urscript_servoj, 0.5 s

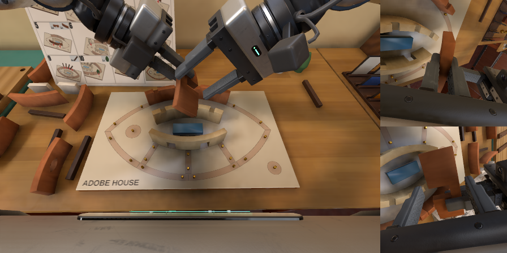R joints 109 50 -97 129 -63 44 -108, 323 -11 183, 0 71 -70, -1 70 71, 62. L joints 108 48 -100 123 -62 43 72, 357 12 171, 2 -72 -69, 9 -69 72, 14. Torso joints 315. Base. Head 0 58. Camera 109 0 373, 53 0 -85, 0 -100 0
servoj([1.9062, 0.8712, -1.6959, 2.2560, -1.1072, 0.7726, -1.8801]) # right
rq_move(111) # right
servoj([1.8817, 0.8452, -1.7447, 2.1543, -1.0896, 0.7428, 1.2575]) # left
rq_move(224) # left
set_torso([0.315])
set_base([0.000, 0.000, 0.0000])
set_head([0.0007, 1.0116])

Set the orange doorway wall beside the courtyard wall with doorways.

servoj([2.0459, 1.2082, -1.6650, 2.3172, -1.0214, 1.1045, -1.8784]) # right
servoj([1.9184, 0.8034, -1.7412, 2.1841, -1.1087, 0.7473, 1.3109]) # left
rq_move(255) # left
